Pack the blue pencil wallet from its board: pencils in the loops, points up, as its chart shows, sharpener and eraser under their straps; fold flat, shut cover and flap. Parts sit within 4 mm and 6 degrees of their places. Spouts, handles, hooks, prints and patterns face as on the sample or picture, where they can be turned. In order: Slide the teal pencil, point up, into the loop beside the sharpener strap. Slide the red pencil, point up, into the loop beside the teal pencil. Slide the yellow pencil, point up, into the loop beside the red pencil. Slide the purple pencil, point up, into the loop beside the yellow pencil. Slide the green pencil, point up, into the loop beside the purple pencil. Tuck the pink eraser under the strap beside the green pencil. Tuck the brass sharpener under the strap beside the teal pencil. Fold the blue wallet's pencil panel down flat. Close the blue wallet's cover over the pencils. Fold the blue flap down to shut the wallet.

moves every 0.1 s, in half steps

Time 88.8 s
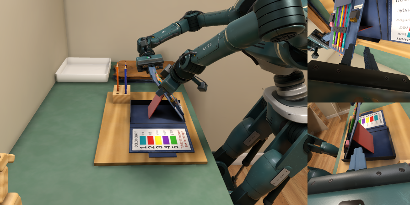C524 R505604537524545414403509478000e551558625 L508594491462567564448541425028e560517402

Le500502500
hold
L501502502
R500502500501502502500 L499502510
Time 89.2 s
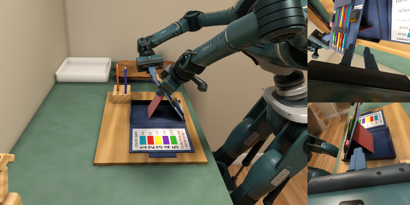C524 R505604537524545414403509478000e551558625 L508594491462567564448541425028e560518402

R501504502502502503500 L498502522500502500500
L496502530e483520507
L495502532e482528508
L497502527e485522506
